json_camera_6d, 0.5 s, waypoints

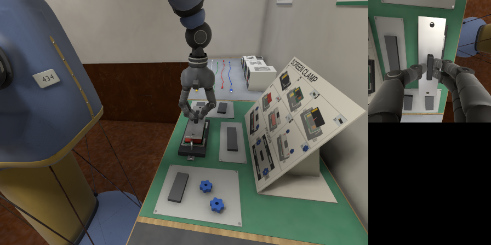R 48 -32 676, 2 84 54, -98 -9 17, 8, tips 0 -15 176, 15 15 177, -15 15 177. Camera 445, -6 -85 -53
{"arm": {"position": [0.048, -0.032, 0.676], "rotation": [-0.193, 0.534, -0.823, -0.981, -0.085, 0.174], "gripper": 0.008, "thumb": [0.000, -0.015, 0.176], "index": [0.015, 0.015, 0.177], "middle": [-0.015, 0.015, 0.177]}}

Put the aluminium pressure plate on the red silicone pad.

{"arm": {"position": [0.040, -0.021, 0.684], "rotation": [-0.192, 0.535, -0.822, -0.981, -0.093, 0.169], "gripper": 0.000, "thumb": [0.000, 0.005, 0.166], "index": [0.015, 0.001, 0.171], "middle": [-0.015, 0.001, 0.171]}}
